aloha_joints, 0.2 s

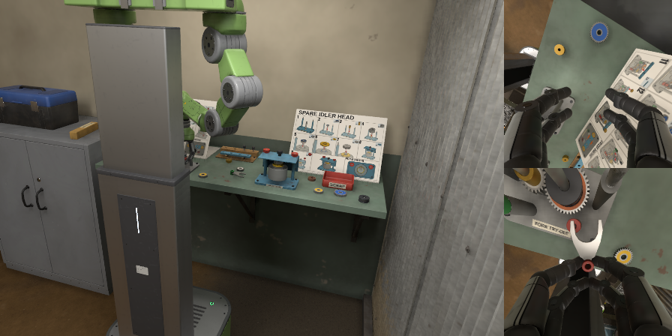R joints -53 -39 70 68 136 128 -102, 263 50 75, -5 -3 -100, 33 -94 1, 8, tips 18 -12 145, 18 12 145, -18 6 145, -18 -4 145. L joints 20 -32 77 69 118 150 -57, 409 317 170, 0 0 -100, 90 43 0, 50, tips 18 33 146, 18 -33 146, -18 -32 146, -18 33 146. Torso joints 803. Base. Camera -1030 -613 626, 89 25 -37, 28 -96 4
[0.351, -0.559, 1.346, 1.196, 2.063, 2.622, -0.991, 0.39, 0.018, 0.033, 0.146, 0.018, -0.033, 0.146, -0.018, -0.032, 0.146, -0.018, 0.033, 0.146, -0.917, -0.680, 1.224, 1.186, 2.369, 2.229, -1.785, 0.06, 0.018, -0.012, 0.145, 0.018, 0.012, 0.145, -0.018, 0.006, 0.145, -0.018, -0.004, 0.145, 0.803, 0.000, 0.000, 0.000]

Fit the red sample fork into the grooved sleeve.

[0.351, -0.559, 1.346, 1.196, 2.064, 2.622, -0.991, 0.40, 0.018, 0.033, 0.146, 0.018, -0.033, 0.146, -0.018, -0.033, 0.146, -0.018, 0.033, 0.146, -0.955, -0.653, 1.192, 1.193, 2.391, 2.163, -1.788, 0.00, 0.018, 0.009, 0.134, 0.018, -0.018, 0.128, -0.018, -0.025, 0.124, -0.018, 0.026, 0.124, 0.803, 0.000, 0.000, 0.000]
